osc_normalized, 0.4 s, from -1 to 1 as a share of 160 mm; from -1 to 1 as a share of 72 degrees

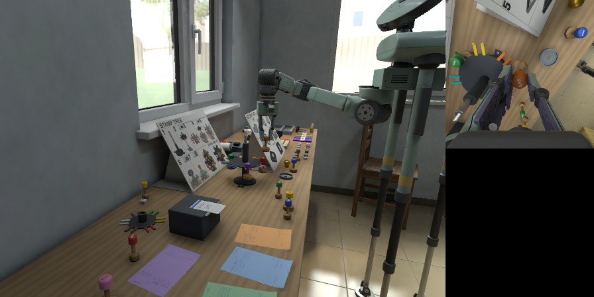R 649 146 189, 0 1 -100, -93 -36 0, 23. Base. Camera 460 1304 436, 31 -92 -25, -95 -32 0

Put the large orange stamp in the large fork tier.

[0.135, -0.165, 0.013, 0.000, 0.001, 0.043, 1.00, 0.000, 0.000, 0.000]
